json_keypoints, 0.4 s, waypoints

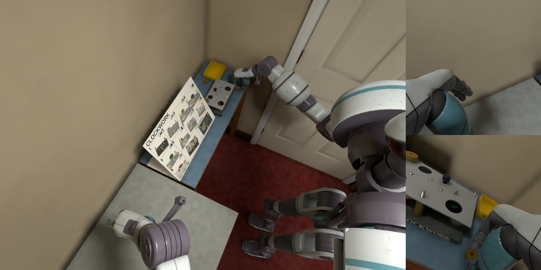R 435 -676 821, 2 0 -100, 96 -27 2, 7, tips 22 39 153, 24 77 155, 9 55 79. L 595 249 1149, 0 0 -100, -100 0 0, 119, tips 21 14 152, 30 -130 154, 6 -130 154. Base. Camera 403 280 1897, 12 -47 -88, -96 -28 2
{"right": {"points": [432.0, -676.0, 940.6, 422.0, -672.8, 820.3, 447.5, -680.1, 820.9], "thumb": [21.5, 38.6, 152.7], "index": [24.0, 76.6, 155.0], "middle": [9.0, 54.7, 79.0]}, "left": {"points": [595.1, 249.3, 1268.7, 525.6, 249.2, 1148.7, 664.6, 249.2, 1148.7], "thumb": [21.4, 13.6, 151.9], "index": [29.9, -129.7, 153.6], "middle": [5.8, -130.2, 154.5]}, "base": [0.0, 0.0, 0.000]}

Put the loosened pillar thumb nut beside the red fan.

{"right": {"points": [432.3, -675.0, 938.6, 422.6, -672.0, 818.3, 447.5, -679.1, 818.9], "thumb": [21.6, 37.6, 152.7], "index": [23.9, 77.6, 154.9], "middle": [9.0, 53.9, 78.9]}, "left": {"points": [595.4, 248.6, 1268.8, 525.9, 248.6, 1148.8, 664.9, 248.6, 1148.8], "thumb": [21.4, 13.5, 151.9], "index": [29.9, -129.6, 153.6], "middle": [5.8, -130.1, 154.5]}, "base": [0.1, -0.1, 0.000]}
